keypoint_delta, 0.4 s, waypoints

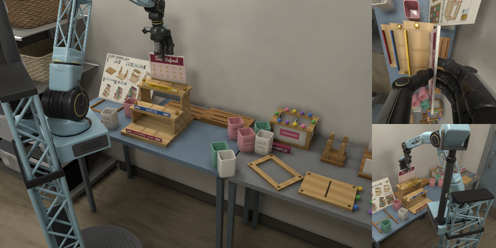R -143 640 1767, 10 99 8, 47 -12 88, 0, tips 0 -12 176, 30 10 178, 0 11 178, -30 10 178. Base. Camera 1020, -2 52 85, 100 3 0

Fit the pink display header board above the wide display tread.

R511507495490500504490500503t500525487i500484493m500489495r500485494 B500500500
